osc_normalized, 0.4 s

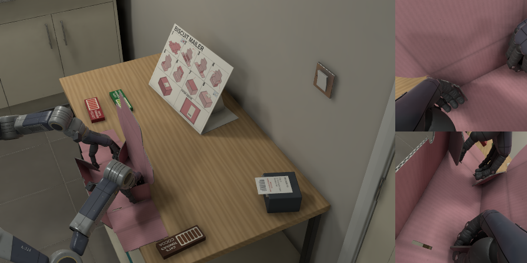R 587 -101 836, 18 -17 -97, 28 95 -12, 7, tips 14 39 124, 20 51 120, 4 71 124, -12 73 122, -28 75 109. L 557 87 857, 0 -26 -97, -100 2 0, 55, tips 17 -12 124, 21 -82 125, 4 -82 125, -12 -82 122, -27 -84 109. Base. Camera 299 -1198 2092, 33 68 -65, 90 -44 0

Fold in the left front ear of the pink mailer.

[0.000, 0.000, 0.000, 0.000, 0.000, 0.000, 1.00, 0.000, 0.000, 0.000, 0.000, 0.000, 0.000, 0.000, 0.000, 0.000, 0.000, 0.000, 0.000, 0.000, 0.000, 0.000, 0.063, 0.344, 0.028, 0.000, 0.000, 0.000, -0.17, -0.009, -0.004, 0.005, 0.000, -0.003, 0.007, 0.000, 0.000, 0.000, 0.000, 0.000, 0.000, 0.000, 0.000, 0.000, 0.000, 0.000, 0.000]
